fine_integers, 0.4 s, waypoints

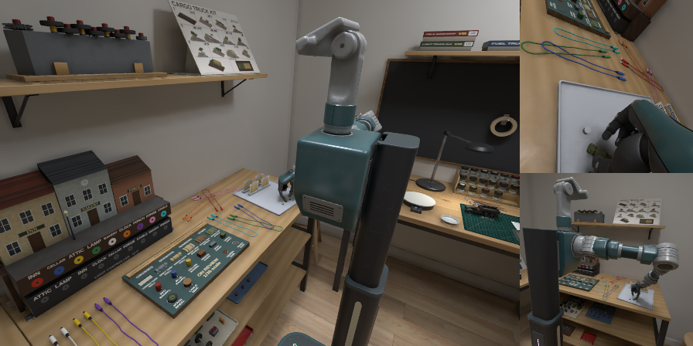R 371 -420 42, 0 0 -100, 69 73 0, 13, tips 15 26 124, 15 66 125, 6 43 74, -10 40 66, -21 39 59. Base. Camera -118 651 680, 48 -78 -40, -85 -53 2
37128,-41990,4230,11633,29165,16,1332,1521,2641,12445,1509,6625,12524,579,4321,7414,-975,4037,6643,-2142,3869,5924,0,0,0

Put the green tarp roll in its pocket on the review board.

37228,-41983,1908,11643,29155,23,1355,1527,2649,12447,1545,6640,12562,662,4316,7428,-978,4041,6675,-2078,3883,5851,-14,7,1
